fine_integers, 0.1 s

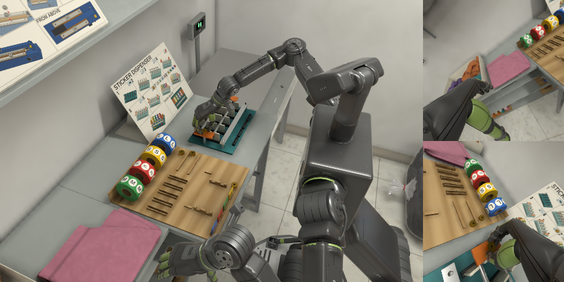R 506 -229 863, 0 -1 -100, 88 48 0, 17, tips 15 32 124, 24 64 126, 6 63 125, -10 42 56, -22 41 51. L 311 439 1019, -1 0 -100, -100 0 1, 96, tips 15 12 123, 21 -106 124, 4 -106 125, -13 -107 122, -28 -104 102. Base. Camera 147 783 1792, 23 -70 -68, -95 -31 0
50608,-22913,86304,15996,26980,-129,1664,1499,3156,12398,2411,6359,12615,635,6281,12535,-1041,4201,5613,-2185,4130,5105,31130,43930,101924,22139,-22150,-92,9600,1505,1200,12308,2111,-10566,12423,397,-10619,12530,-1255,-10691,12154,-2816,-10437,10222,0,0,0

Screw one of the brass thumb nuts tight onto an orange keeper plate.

50516,-22983,86420,18628,25241,-150,0,1790,5712,11347,2110,4664,12016,538,4895,11840,-1064,4220,5601,-2140,4131,5088,31114,43925,101933,22135,-22147,-84,9600,1503,1196,12309,2112,-10564,12424,397,-10618,12530,-1257,-10691,12154,-2816,-10437,10222,7,1,-1
